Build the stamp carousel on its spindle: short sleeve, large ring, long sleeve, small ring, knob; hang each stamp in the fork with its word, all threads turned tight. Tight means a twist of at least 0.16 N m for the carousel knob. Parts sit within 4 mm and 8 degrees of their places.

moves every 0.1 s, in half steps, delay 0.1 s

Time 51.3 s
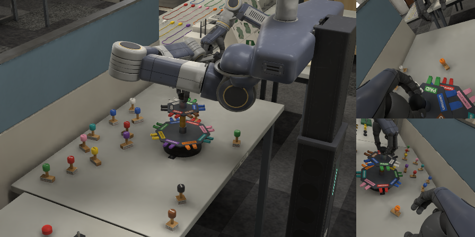C528 R538695734510597476407500462042t515518624i523576626m506575626r490540566l479539560e620672726 L509699665500600500519500402025t516474624i523435625m507434624r490457556l478458551e470632574

L502500496500566498500
L502500496502566500500
L502500496502570500500e490586492
L502500496500574500500e494620508
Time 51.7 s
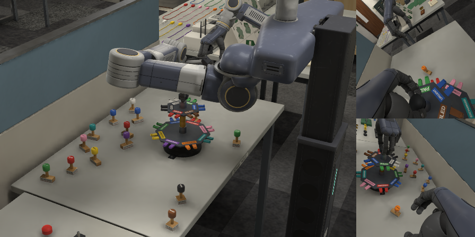C528 R538695734510597476407500462042t515518624i523576626m506575626r490540566l479539560e620672726 L509699665500600500476500403025t516474624i523435625m507434624r490457556l478458551e469636570

L502500496500580500500e504610534
L502500496500590500500
L502500496500602500500
L502500496500608502500e517506594
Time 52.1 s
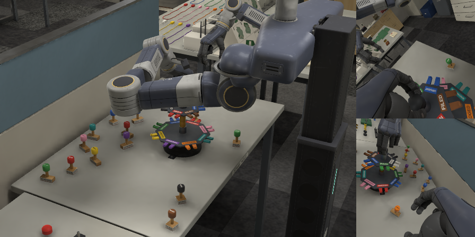C528 R538695734510597476407500462042t515518624i523576626m506575626r490540566l479539560e620672726 L508699665500600500425500434025t516474624i523435625m507434624r490457556l478458551e469657575

L502500496500608502500e521482596
L502500496500606502500e529470604
L502500496500604500500t499482495i500505498m499508498
L502498496500592500500e537472582
